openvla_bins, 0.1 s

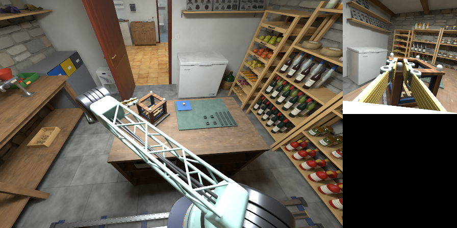R -317 -114 998, 82 -41 39, 57 60 -57, 18. Base. Head -5 47. Camera 1707, 0 -69 -73

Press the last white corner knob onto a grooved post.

128 130 130 128 128 128 0 128 128 128 128 128
